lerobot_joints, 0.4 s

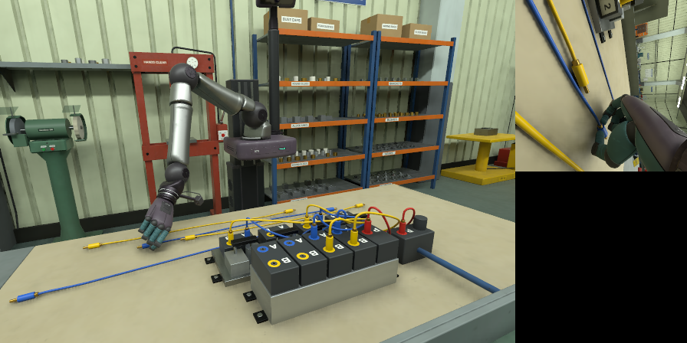R joints 72 66 20 94 -19 -24 -65, 433 -480 821, 4 -61 -79, 100 5 1, 3, tips 17 33 107, 18 60 108, 6 43 74, -10 40 66, -21 39 59. Torso joints 744. Base. Camera 1193 -436 1212, -90 35 -25, 37 93 -3
{"j1.pos": 71.5, "j2.pos": 65.8, "j3.pos": 20.4, "j4.pos": 93.9, "j5.pos": -19.4, "j6.pos": -23.8, "j7.pos": -65.2, "grip.pos": 3, "thumb_x.pos": 17.4, "thumb_y.pos": 33.3, "thumb_z.pos": 106.6, "index_x.pos": 18.4, "index_y.pos": 60.0, "index_z.pos": 107.8, "middle_x.pos": 6.5, "middle_y.pos": 43.1, "middle_z.pos": 74.3, "ring_x.pos": -9.8, "ring_y.pos": 40.2, "ring_z.pos": 66.3, "little_x.pos": -21.1, "little_y.pos": 39.0, "little_z.pos": 59.4, "t1.pos": 744.3, "forward.pos": 0.0, "left.pos": 0.0, "turn_left.pos": 0.0}

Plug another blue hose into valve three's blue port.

{"j1.pos": 71.5, "j2.pos": 65.9, "j3.pos": 20.4, "j4.pos": 93.9, "j5.pos": -19.4, "j6.pos": -23.9, "j7.pos": -65.2, "grip.pos": 0, "thumb_x.pos": 20.3, "thumb_y.pos": 53.8, "thumb_z.pos": 92.7, "index_x.pos": 22.7, "index_y.pos": 39.3, "index_z.pos": 93.1, "middle_x.pos": 6.5, "middle_y.pos": 43.1, "middle_z.pos": 71.3, "ring_x.pos": -9.8, "ring_y.pos": 40.2, "ring_z.pos": 63.3, "little_x.pos": -21.1, "little_y.pos": 39.0, "little_z.pos": 57.4, "t1.pos": 744.2, "forward.pos": 0.0, "left.pos": 0.0, "turn_left.pos": 0.0}
